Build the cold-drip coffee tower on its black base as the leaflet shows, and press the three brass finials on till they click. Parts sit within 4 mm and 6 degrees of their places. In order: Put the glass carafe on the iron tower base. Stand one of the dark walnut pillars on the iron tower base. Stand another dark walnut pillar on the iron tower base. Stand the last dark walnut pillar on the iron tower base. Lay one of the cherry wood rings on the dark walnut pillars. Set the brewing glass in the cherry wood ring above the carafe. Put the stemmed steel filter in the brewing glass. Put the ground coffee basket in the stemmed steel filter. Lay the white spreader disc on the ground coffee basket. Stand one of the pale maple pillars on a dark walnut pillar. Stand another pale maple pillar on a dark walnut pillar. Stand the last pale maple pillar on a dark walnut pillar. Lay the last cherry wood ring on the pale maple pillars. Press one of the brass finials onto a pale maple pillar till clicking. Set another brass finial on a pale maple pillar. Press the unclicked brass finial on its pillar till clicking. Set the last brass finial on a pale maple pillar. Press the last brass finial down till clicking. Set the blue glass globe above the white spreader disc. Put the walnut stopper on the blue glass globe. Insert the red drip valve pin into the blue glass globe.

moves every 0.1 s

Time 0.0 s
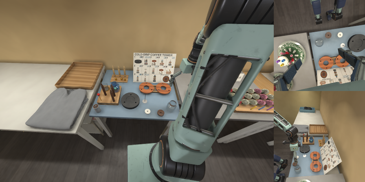C550 R574614361500600500400500493138e539502292

hold
B500501500
B502505498
B503510497
B505516495
B506521494
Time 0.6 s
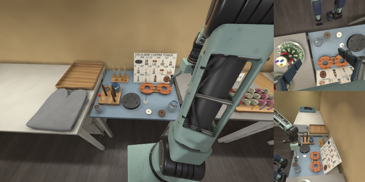C550 R574614361500600500400500493138e538502292

B508524492
B509527491
B510531490
B511534489
B512536489
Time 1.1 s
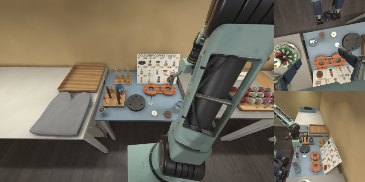C550 R574614361500600500400500493138e539502292

B512536489
B512537488
B512537488
B511535489
B511533489
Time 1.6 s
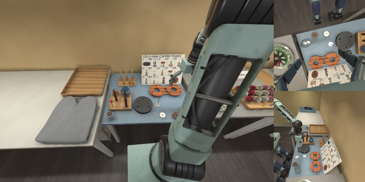C550 R574614360500600500400500493138e537502292

B510532489
B509528491
B508524492
B507520494
B505516495
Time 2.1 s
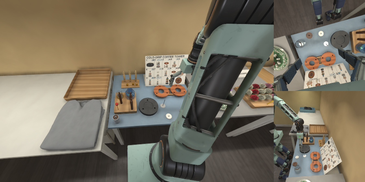C550 R574614360500600500400500493138e538502292

B503511497
B502506498
hold
hold
hold
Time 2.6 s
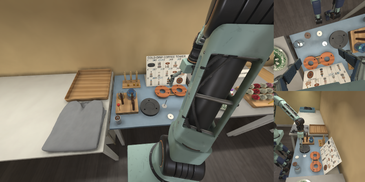C550 R574614360500600500400500493138e538502292

hold
hold
R503495499500500500460
R508491498500500500460
R518496497500500500460
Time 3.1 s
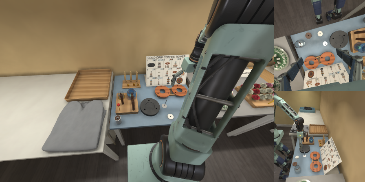C550 R576613360500600500400500493128e539502291

R527507495500501500460
R533518493500501500460
R538525492500501500473
R540528492
R540528492500501500500
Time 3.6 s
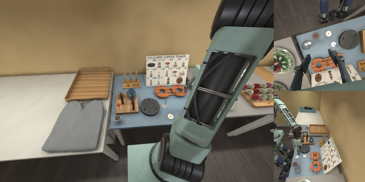C550 R596624356500600500400500495074e546506298

R538528492
R538530491501501499500
R536533492501501499500
R533535493
R527536495500501499500
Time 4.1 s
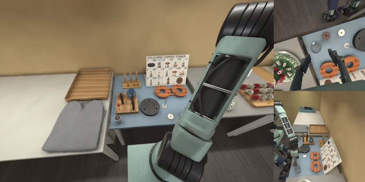C550 R614639352500600500400500496074e560516308

R521536496
R512530497
R505521499
R501511500
R500503500500501500500
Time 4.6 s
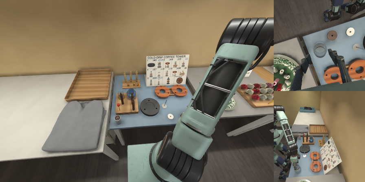C550 R620653351500600500400500497074e567523313

hold
hold
R499505500
R498510501501500500500
R498515501
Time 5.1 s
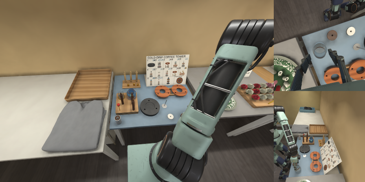C550 R619656351500600501400500497074e568524313

R498517501
R499515501
R500510500
R501505500
hold
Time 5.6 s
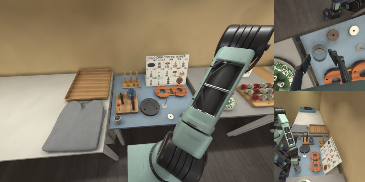C550 R619662351500600501400500497074e570528315

hold
hold
R500499500500500500473
hold
hold
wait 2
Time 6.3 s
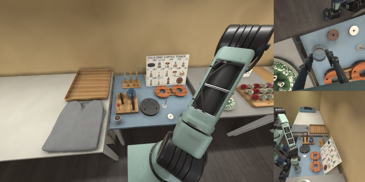C550 R619661351500600501400500497051e570527315

hold
R500496500
R500487500500500500495
R497474500
R493462500
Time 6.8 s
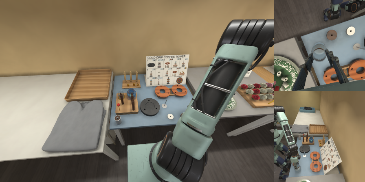C550 R619656351500600501400500497050e568524313

R483458502
R468461503
R456469504
R450477505
R448485505499500500500
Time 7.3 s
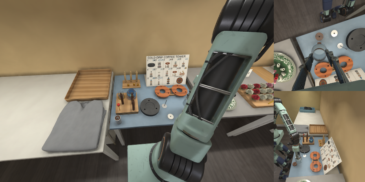C550 R598637353501600501400501498050e553511304

R445489506
R445490505
R446490505
R445490505
R445491505
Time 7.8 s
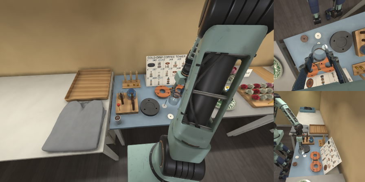C550 R571632356501600501400501498050e539505297

R446491505
R445492505
R445495506
R446500506e481500499
R450510505
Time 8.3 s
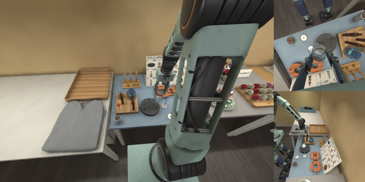C550 R539630359501600501400501498050e529502293

R458522504
R473534503
R488543501
R496542500
R500532500
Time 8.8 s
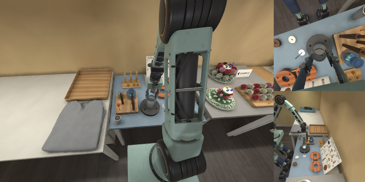C550 R528649360500600500400500498050e523509305

R501519500
R501508499
R501501500
hold
hold
hold
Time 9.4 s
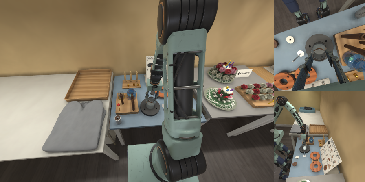C550 R529653360500600501400500497050e523511308

R500500500
R500502500
R500504500499500500500
R500505500
R500505500
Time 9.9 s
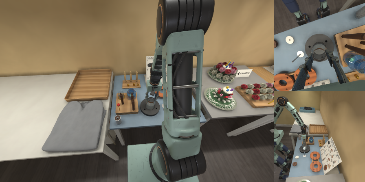C550 R529654360500600500400500497050e523512310

R500505500
R500504500
hold
hold
R500500500
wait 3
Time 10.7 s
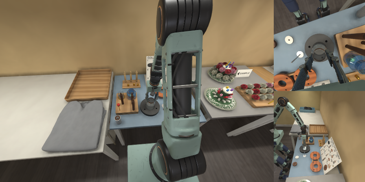C550 R529655360500600500400500497050e523513311

R500500500500500500517
hold
hold
hold
hold
hold
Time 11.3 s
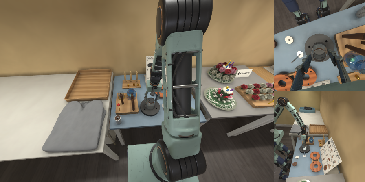C550 R529655360500600500400500497068e523513311

R500498500
R500492500
R500483500
R498471499
R492464498
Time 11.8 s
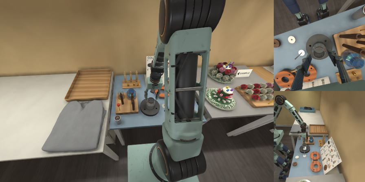C550 R529648360500600500400500498068e523509305

R481463495
R471466492
R464473489
R459479488
R456484488
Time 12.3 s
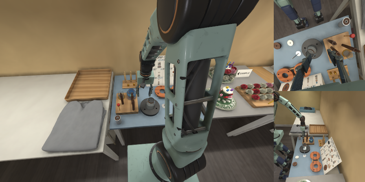C550 R510631355500600500400500498068e520503291

R455487489500499501500
R461494490
R468500492
R480508494
R489511497
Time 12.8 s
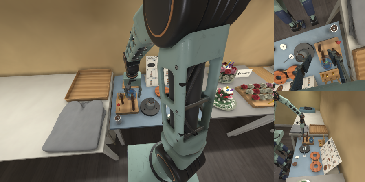C550 R494629351500600500400500497068e516502288

hold
R500502500
hold
hold
R501507500500501500474
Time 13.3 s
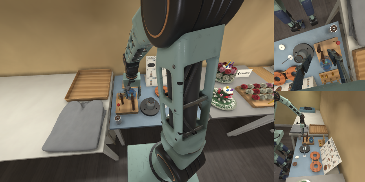C550 R493631351500600500400500497068e515503289

R501514499
R501520499
R501524499
R501526500
R500524500
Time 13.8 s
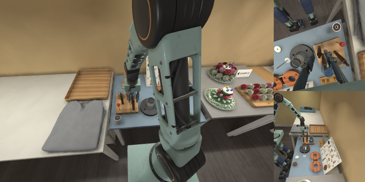C550 R494642350500600500400500498042e512506295

R500519500
R500513500
hold
hold
R500500500
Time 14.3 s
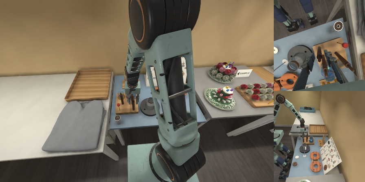C550 R494648350500600500400500498042e510508299

hold
R500500500500500500472
hold
hold
hold
hold
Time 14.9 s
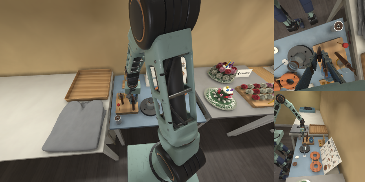C550 R494648350500600500400500498019e510508299

hold
R500499500
R500492500500500500494
R501484500
R502475500
R505469500
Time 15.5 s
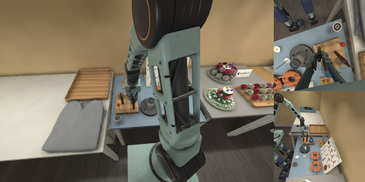C550 R494642350500600501400500498019e512506295

R516464501
R528462502
R538464503
R543469504
R546475504
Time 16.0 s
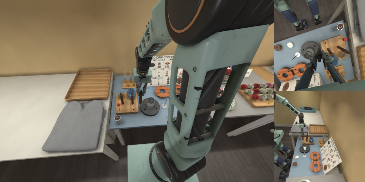C550 R510623352499600501400499498019e523499283

R548479504
R550483504
R550488504
R544500504
R537513503
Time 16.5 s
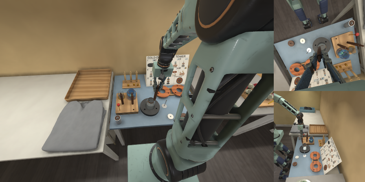C550 R533615353499600500400499498019e529498280

R523529502
R511541501
R503548501
R501546501
R500537500
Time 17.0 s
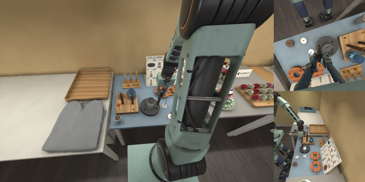C550 R542637354500600500400500498019e528503295

R500525499
R500512499
R499504500
hold
hold
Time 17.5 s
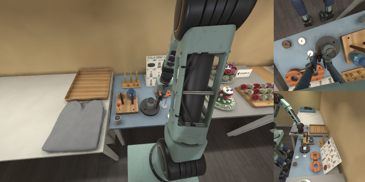C550 R542644354500600500400500498019e528506300

R500500500
R500502500
R500504500
R499505500
R500505500
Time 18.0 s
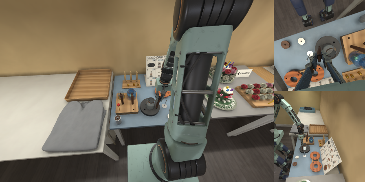C550 R542645354500600500400500498019e528506301

R500505500
R500505500
R500505500
R500505500
R500506500
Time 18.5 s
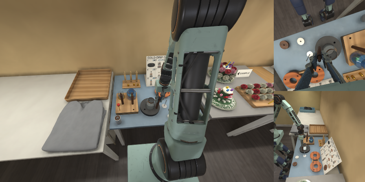C550 R542648354500600500400500498019e528507303

R500506500
R500505500
R500504500
R500503500
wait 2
R500501500500500500523
hold
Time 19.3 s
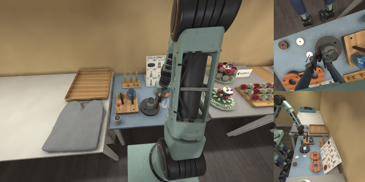C550 R542650354500600500400500498019e529509305

hold
hold
hold
hold
hold
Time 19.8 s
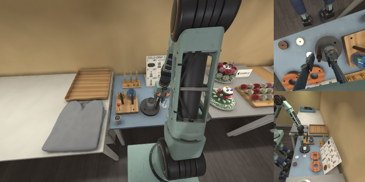C550 R542650354500600500400500498042e529509305

hold
R500495500
R500488500
R500478500
R500467500
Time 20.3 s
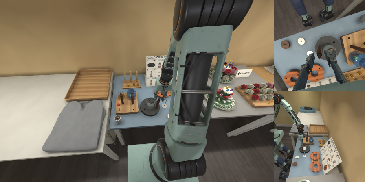C550 R542643354500600500400500498042e529506301

R498460500
R493458502
R483462504
R470469506
R460478508
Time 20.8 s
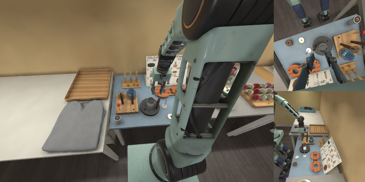C550 R532624356500600501400500498042e527500287

R454486510
R452492510
R451495510e482504507
R451499511
R452503510
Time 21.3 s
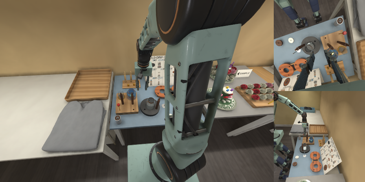C550 R507621362500600500400500498042e519502289

R455510509
R461518508
R472522506
R485522503
R495515502
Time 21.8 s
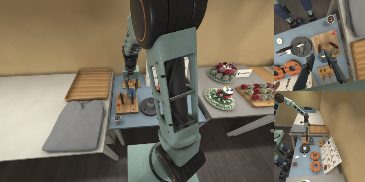C550 R491630365500600500400500498042e511507297

R499506500
R500501500
hold
hold
R501507500
R501514500
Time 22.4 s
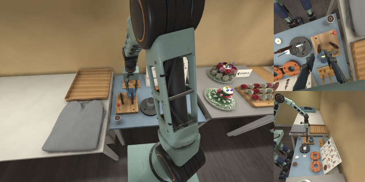C550 R491632365500600500400500498042e510508298

R500521499
R500524500500499500500
R501526500
R501525500500500500500
R500519500
